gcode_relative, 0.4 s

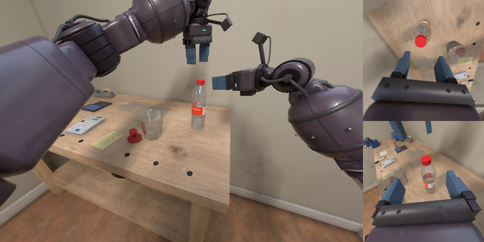R 774 33 245, 47 85 -23, 88 -48 0, 94. L 827 144 305, 6 -5 -100, -86 50 -7, 56. Camera 316 30 338, 82 29 -50, 33 -94 0

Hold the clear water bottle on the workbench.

T1 G91 G1 X9.0 Y4.0 Z-5.3 A0.1 B-0.3 C-0.2 S94.0
T2 G91 G1 X6.4 Y-3.0 Z-3.4 A1.1 B3.5 C-1.7 S56.0
